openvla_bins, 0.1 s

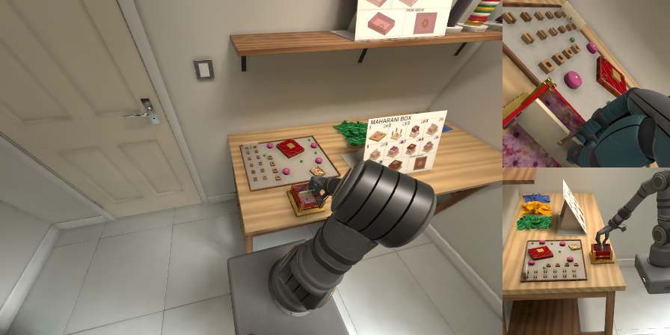R 260 99 708, -1 61 79, -21 -78 59, 0, tips 13 35 104, 18 47 106, 4 47 105. Base. Camera 681, 0 -67 -75

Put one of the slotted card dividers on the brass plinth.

128 132 132 128 128 128 0 128 128 128 128 128 128 128 128 128 128 128 128
